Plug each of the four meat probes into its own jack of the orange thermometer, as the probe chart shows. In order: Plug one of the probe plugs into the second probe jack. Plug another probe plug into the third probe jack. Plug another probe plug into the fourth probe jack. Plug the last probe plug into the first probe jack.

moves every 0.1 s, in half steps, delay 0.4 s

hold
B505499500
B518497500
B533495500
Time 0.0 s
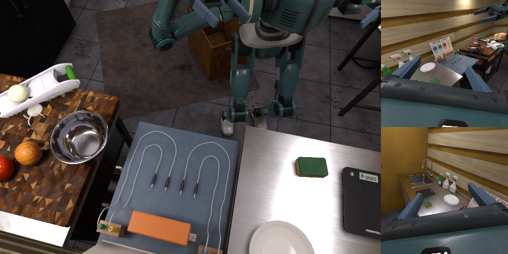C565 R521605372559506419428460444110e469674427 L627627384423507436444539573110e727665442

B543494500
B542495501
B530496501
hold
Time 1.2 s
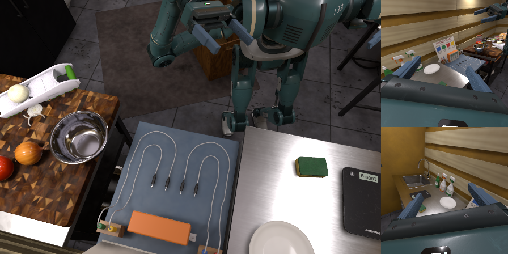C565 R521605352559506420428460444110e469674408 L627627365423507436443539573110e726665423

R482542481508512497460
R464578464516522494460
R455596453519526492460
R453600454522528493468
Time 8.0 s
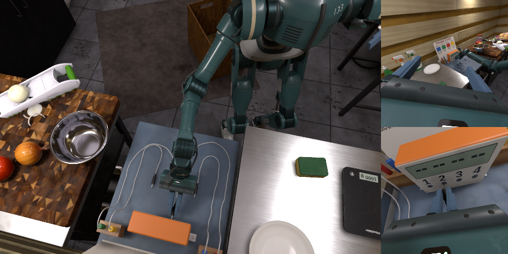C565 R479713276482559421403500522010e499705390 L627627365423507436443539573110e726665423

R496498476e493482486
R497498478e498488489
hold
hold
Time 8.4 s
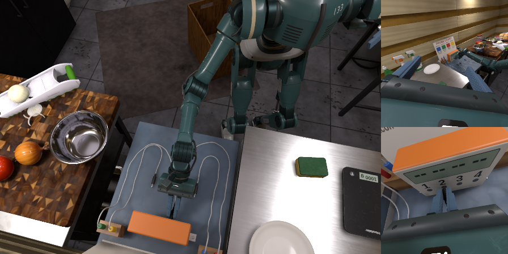C565 R478713273482560422403500523010e499702388 L627627365423507436444539573110e726665423

hold
R501498494
R503498501
R503498501
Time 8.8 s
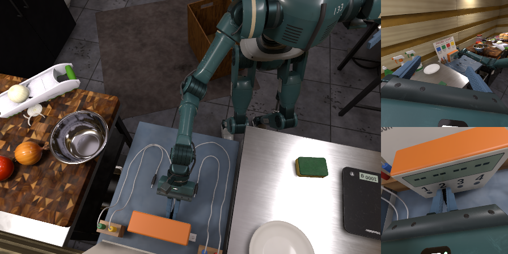C565 R478713272482560422403500522010e498700386 L627626365423507436444539573110e726665423

R503498501
hold
hold
R503498501500500500510
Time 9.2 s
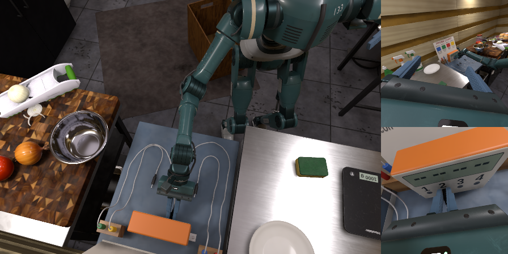C565 R478713272482559421403500522010e497701387 L627627365423508436443539573110e726665423

hold
hold
hold
hold
hold
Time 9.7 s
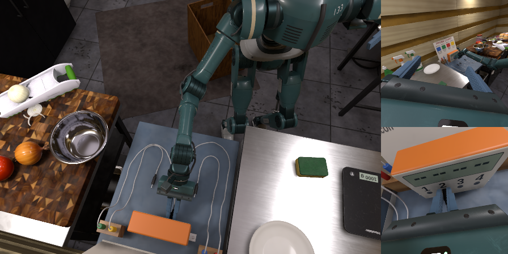C565 R478713272482559421403500522016e497701387 L627627365423507436443539573110e726665423

R503478515500500500516
R505458533
R509460554
R515480569
R517498580
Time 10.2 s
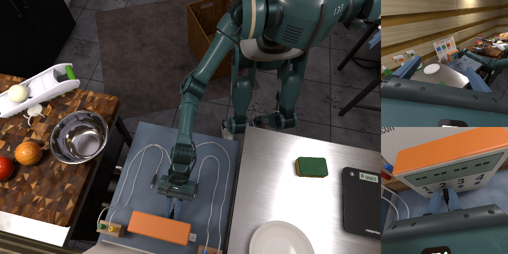C565 R478713272482559421403500522020e497701387 L627627365423507436443539573110e726665423

R518508584e484530573
R519512586502500499500e489530574
R518512582
R514512560
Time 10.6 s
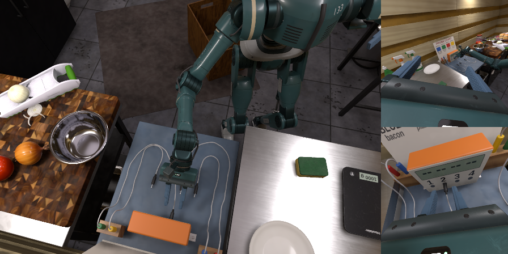C565 R481706282482559421402500522036e493703395 L627627365423507436444539573110e726665423

R507510532
R503506512
hold
hold
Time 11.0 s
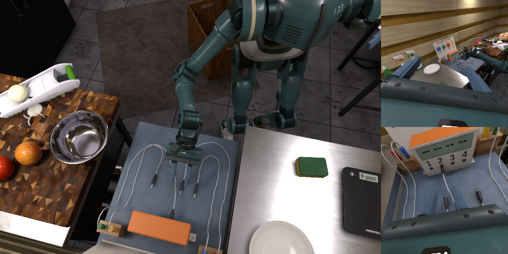C565 R485708300483559421402500521036e489709411 L627627365423507436444539573110e726665423

hold
hold
hold
hold
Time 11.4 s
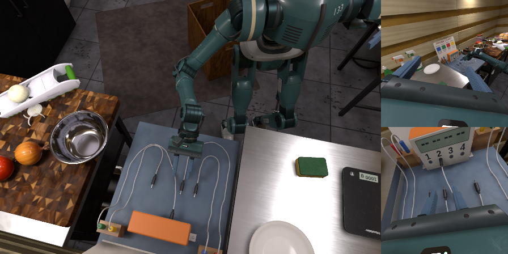C565 R486709304483559421402500522036e489710415 L627627365423507436443539573110e726665423

R505518482500500500484
R507536464
R507544464
R503538476
R500530493
R497524502
R499524506
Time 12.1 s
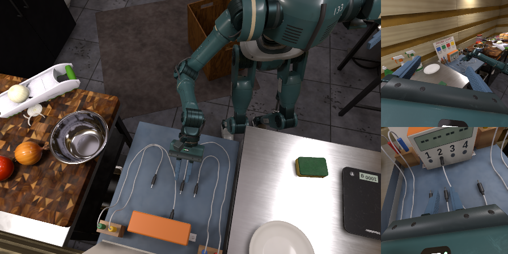C565 R487713301483559421402500522021e491711413 L627627365423507436443539573110e726665423

R499522503
R500514500
hold
hold
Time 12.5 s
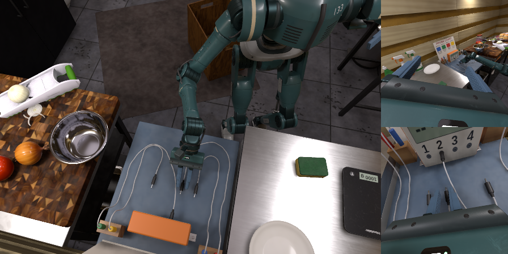C565 R487719298483559421402500522020e493712412 L627627365423507436443539573110e726665423

hold
R501500502500500500480
hold
R500500500
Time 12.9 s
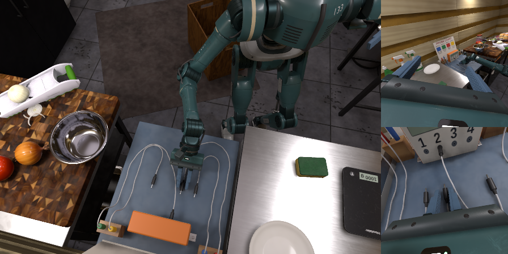C565 R487722298483559421402500522020e494713413 L627627365423507436443539573110e726665423

hold
hold
hold
R499482498
R498454494
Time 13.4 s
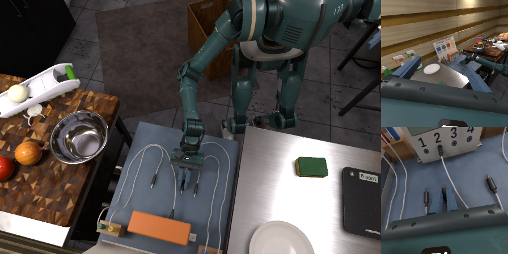C565 R487722298483559421402500522011e494713413 L627627365423507436443539573110e726665423

R486438486
R465444473
R447464460
R435484452
R440502453
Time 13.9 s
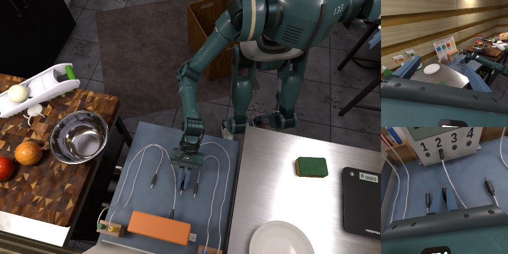C565 R487718298483559421402500522011e493712412 L627627365423507436444539573110e726665423

R458514458
R476520461
R488520464
R497512473
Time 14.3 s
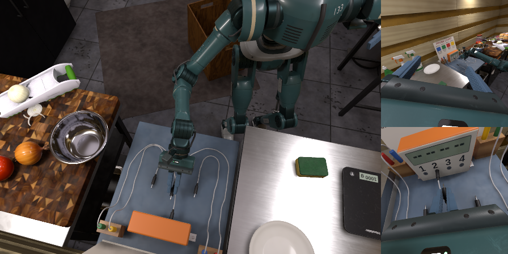C565 R477710290483560422402500522011e489705404 L627627365423507436443539573110e726665423

R498506487
hold
hold
R500500500
